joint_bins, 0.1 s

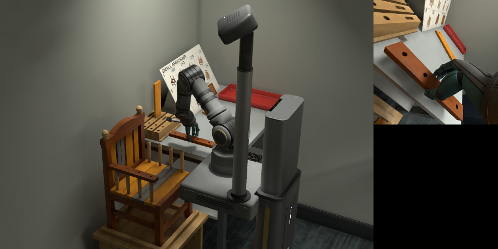R joints 14 44 -23 108 -52 21 110, 387 -315 374, -2 2 -100, -1 -100 -2, 31, tips 13 16 104, 18 60 105, 3 60 105. Torso joints 571. Base. Camera -773 1883 1782, 42 -77 -47, -88 -48 0

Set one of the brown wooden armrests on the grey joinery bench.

128 136 127 125 124 124 136 52 128 128 128 128 128 128 128 128 128 128 128 128 128
